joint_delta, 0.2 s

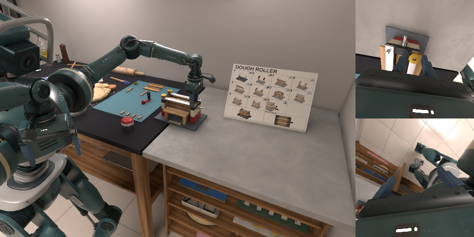R joints 152 40 -105 140 -37 76 -36, 199 -120 1133, 0 -1 -100, -84 -54 1, 110. L joints -52 135 29 63 -52 77 -19, 533 465 1037, 0 1 -100, -30 -95 0, 36. Torso joints 403. Base. Camera 637 -556 1573, -15 84 -52, 98 18 0

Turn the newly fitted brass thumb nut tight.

L500500500500500500500464 B500500500
